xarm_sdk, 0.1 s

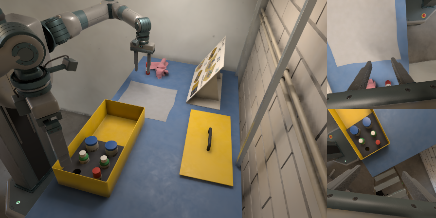R 503 -295 325, 0 0 -100, 84 -54 0, 128. L 411 487 115, 0 -1 -100, -100 -9 0, 60. Base. Camera 861 -576 765, -21 75 -63, 94 32 6
right.set_servo_cartesian([502.8, -295.2, 324.6, 179.9, -0.2, 57.3])
right.set_gripper_position(850)
left.set_servo_cartesian([411.0, 486.7, 114.6, 179.9, -0.4, -85.1])
left.set_gripper_position(398)
base.move(0.0, 0.0, 0.0)

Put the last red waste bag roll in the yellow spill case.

right.set_servo_cartesian([502.8, -295.2, 324.5, 179.9, -0.2, 57.3])
left.set_servo_cartesian([401.0, 556.6, 111.5, 179.9, 0.2, -85.0])
base.move(0.0, 0.1, 0.0)
